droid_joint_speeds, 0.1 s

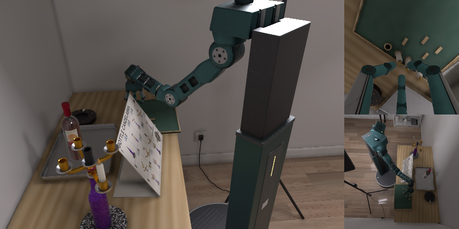R joints -9 37 71 -33 -73 -135, 653 21 124, 12 -7 -99, -80 58 -14, 30, tips 0 -24 153, 20 12 153, -20 12 152. Torso joints 649. Base. Camera -511 856 901, 61 -59 -52, -70 -71 -2

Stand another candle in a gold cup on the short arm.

[0.03, 0.04, -0.47, -0.07, 0.38, 0.23, 0.80, 0.000, 0.000, 0.000, 0.000, 0.000, 0.000, 0.000, 0.000, 0.000, 0.000, 0.000, 0.000, 0.00]
